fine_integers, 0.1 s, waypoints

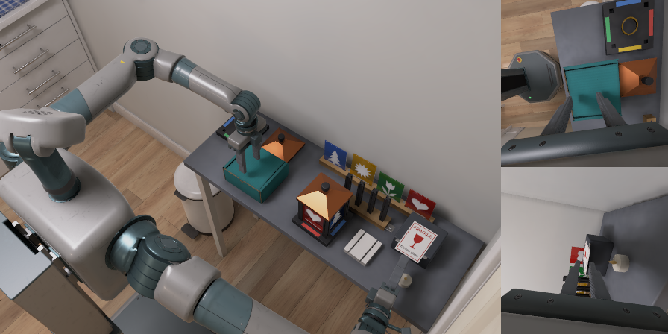R 583 -592 86, 99 14 -9, -9 -1 -100, 22. L 571 -33 120, -4 0 -100, 100 1 -4, 59. Base. Camera -80 -713 1405, 40 42 -81, 64 -76 -7
58260,-59176,8648,-13360,11692,-10637,2174,57133,-3282,12042,-21898,-22106,478,5904,0,0,0

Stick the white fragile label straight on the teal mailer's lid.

60865,-58826,7762,-13309,11773,-10591,2174,62406,-3117,15765,-21795,-22068,583,3963,-4,-2,1
